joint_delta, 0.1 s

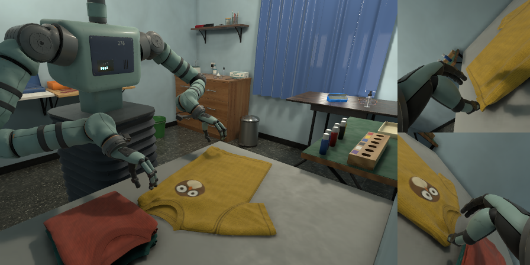R joints 8 44 -36 125 9 -73 81, 426 -212 62, 34 0 -94, 94 0 34, 50, tips 13 8 104, 18 71 105, 3 71 105. L joints 28 53 -61 125 12 -85 108, 426 180 60, 34 0 -94, -94 1 -34, 50, tips 13 -8 104, 18 -71 105, 4 -71 105. Torso joints 278. Base. Camera 827 -577 398, -50 79 -34, 84 54 0

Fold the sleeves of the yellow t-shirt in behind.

R533496510486562476485500t500499500i500500501m500500500 L527501510489554499487501t500500500i500500500m500499500
